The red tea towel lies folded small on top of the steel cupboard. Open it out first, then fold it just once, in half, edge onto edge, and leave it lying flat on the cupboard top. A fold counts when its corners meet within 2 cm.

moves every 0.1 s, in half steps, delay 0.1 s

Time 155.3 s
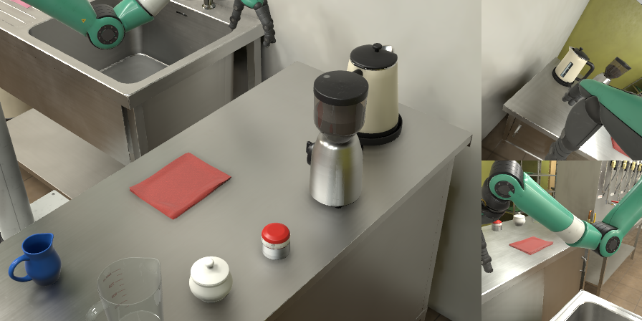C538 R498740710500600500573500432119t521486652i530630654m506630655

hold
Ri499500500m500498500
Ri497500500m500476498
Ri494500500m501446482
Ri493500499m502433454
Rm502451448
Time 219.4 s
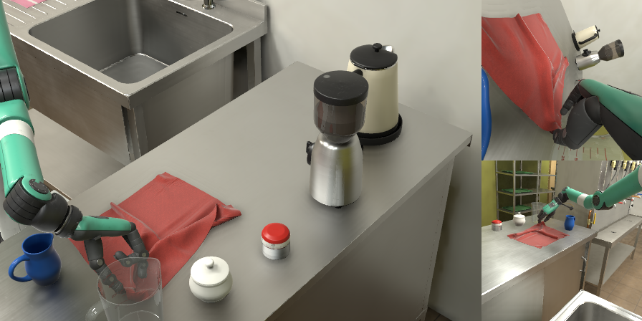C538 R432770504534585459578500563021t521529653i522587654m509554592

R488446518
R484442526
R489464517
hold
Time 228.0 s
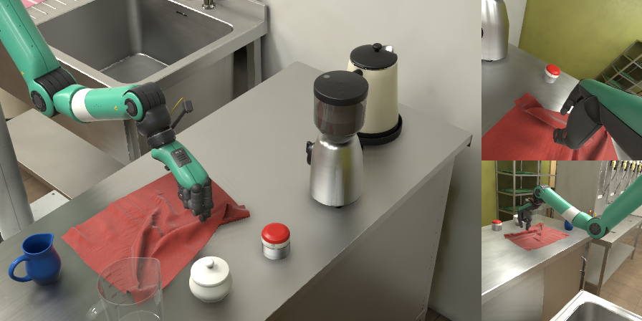C538 R463767552501600500560500420021t521530653i522587655m509554593

hold
hold
R506516505500490500500
R511530509500480500500
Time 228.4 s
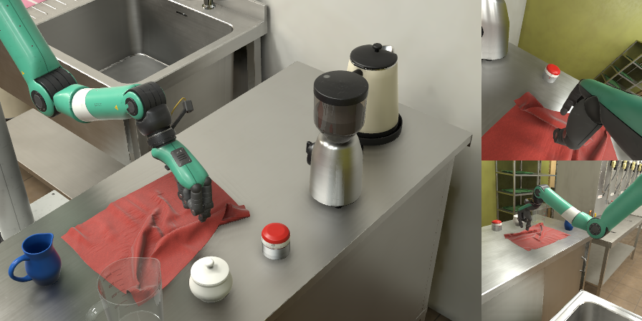C538 R464767552500600500561499421021t521530653i522587655m509554593

R510536510500482500500
R510532510500486500500
R507526508
R503518502501498498500
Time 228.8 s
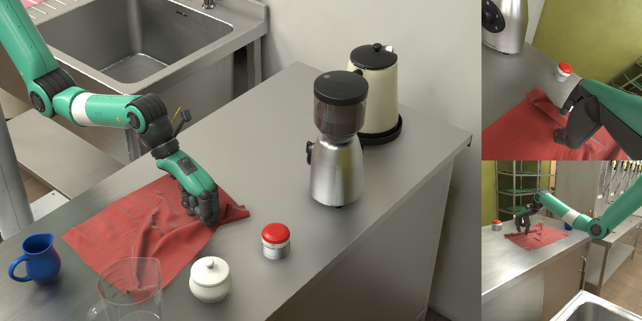C538 R466775554500600500570500429021t521530653i522587655m509554593

R502510501
hold
hold
R499504504502496501500t500494500i499508500
R498504509502494501500t500487500i498515500
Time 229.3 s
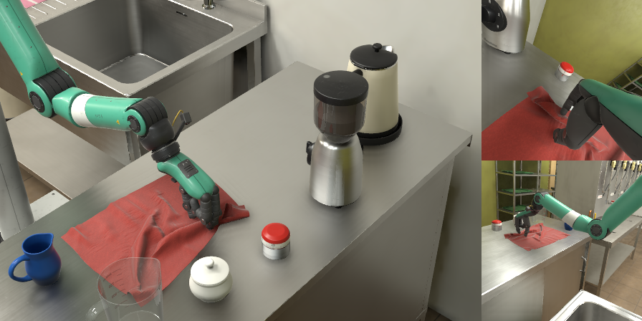C538 R466776554501600500570499429020t521530653i522586654m509554593

R498506512502496501500t500483501i499522500
R498506512502496501500t500481500i499527499
R497504513502496501500t501478500i501529498
R496504515500496500500t501475498i501519498
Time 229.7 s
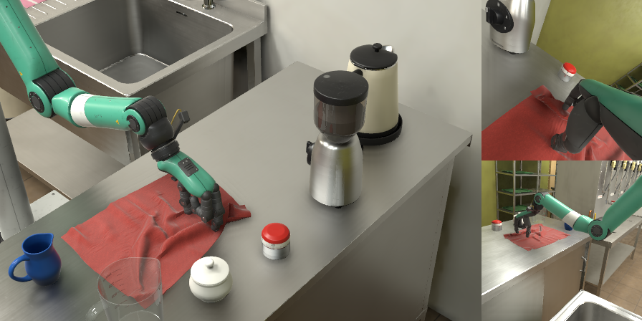C538 R466776556500600500573500432047t521514653i521608654m509554593

R499504514500496500500t501475497i501506501
R500502513t501481497
R498500509
R498500506t500502501i500496501
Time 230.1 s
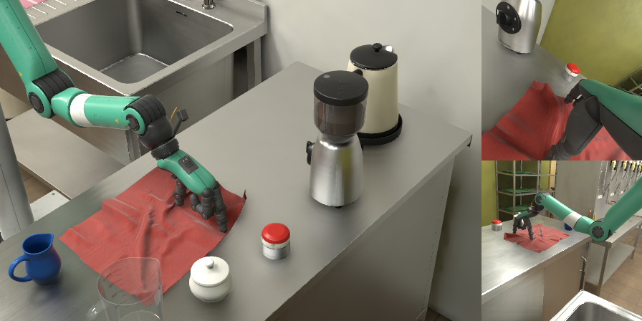C538 R466777559500600501575500434086t522484651i522627654m509554593

R499494502t499515504i500495501m500500499
R499484502t499526506i500486503m500500496
R500472500t500533505i501478503
R501466498t500498499i500509498m500500501
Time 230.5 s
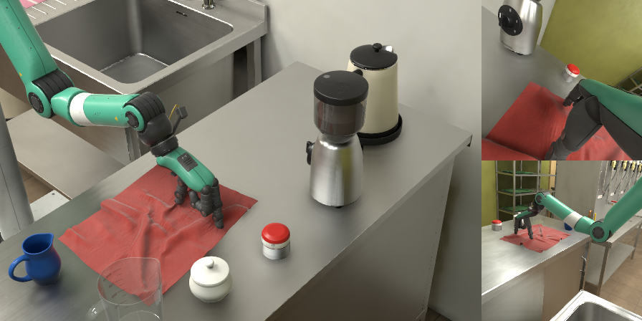C538 R465775560500600501575500434070t521495654i522615657m509555592

R501464498
R500466500
R500480500
hold
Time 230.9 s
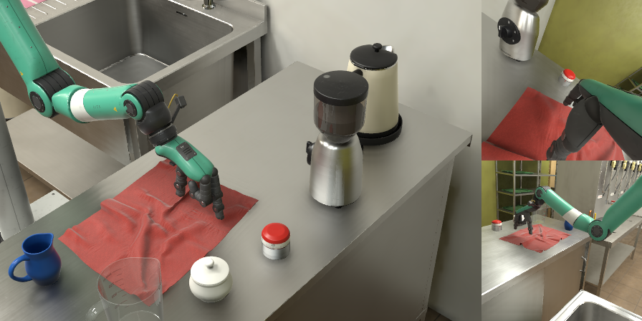C538 R465767560500600501575500434073t521495654i522622655m509554592

hold
hold
R476500504500488500500t500503500i500498500
R451500507500478500500t500509500i500492500
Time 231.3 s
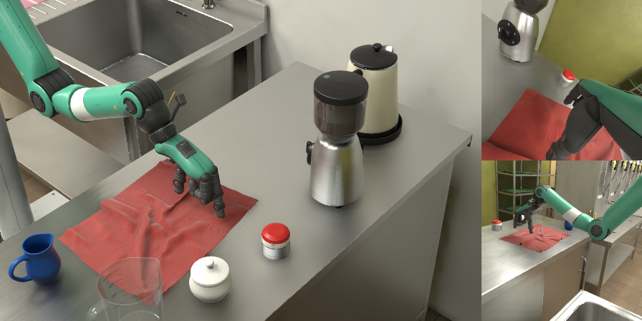C538 R465767560500600501576500435076t521493653i522623655m509554592

R444502506500472500500t500513500i500489500
R448502507500468500500t500512500i500490499
R449500506500468500500t500512500i500490500
R452500505502468501500t500511500i500489500
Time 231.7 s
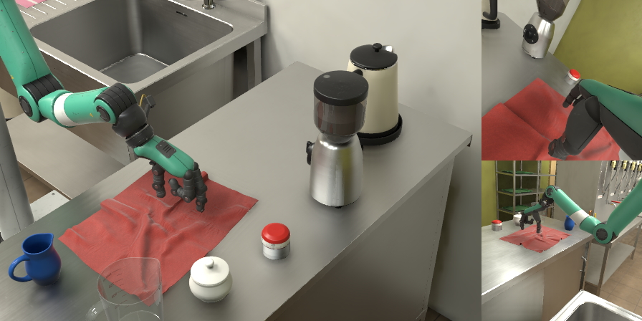C538 R453767562500600500588500453056t522507653i522610655m509554592

R458502505502466501500t500504500i500496500
R459502506502466501500t501512499i501487499m500500498
R458502505502468501500t500502500i500498500m500500501
R459504503502468501500t500507500i500492500m499500500
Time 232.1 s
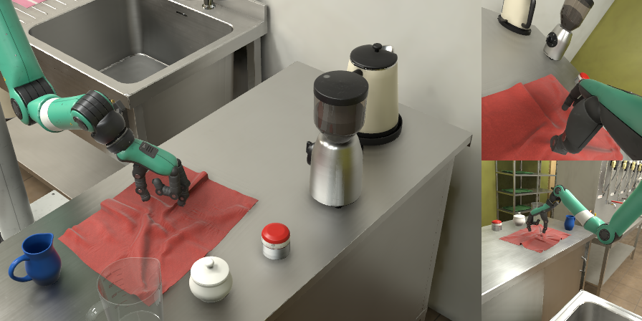C538 R443767563500600500597500477038t522518653i522598654m509555592

R461504504500468500500t499497500i499502500m500500501
R461504504500468500500
R459506506502468501500
R458506505502468501500
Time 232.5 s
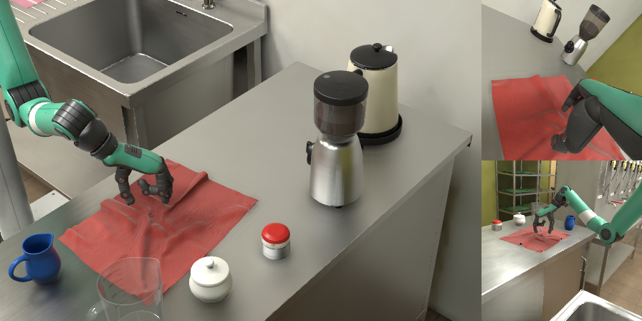C538 R434768564500600499600500502039t521517653i522599654m509554592

R458506505502468501500
R455508505500468503500
R451510507500468503500
R449508506502470501500
